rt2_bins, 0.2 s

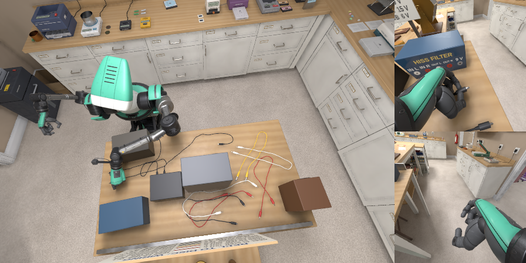R 251 -455 132, 30 40 -87, 82 -58 2, 17, tips 17 24 106, 17 69 108, 6 44 75, -10 40 66, -22 39 60. L 605 -90 53, 4 -46 -89, -98 -20 5, 0, tips 17 -35 106, 18 -57 108, 7 -44 63, -10 -41 57, -22 -41 51. Base. Camera 835 443 1110, -43 0 -90, 11 99 -5

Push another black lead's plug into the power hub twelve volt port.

0 128 128 128 128 128 128 209 128 128 128 128 128 128 128 128 128 128 128 128 128 128 128 116 147 145 127 132 154 254 128 128 128 128 128 128 128 127 127 128 127 127 128 128 128 128 128 128
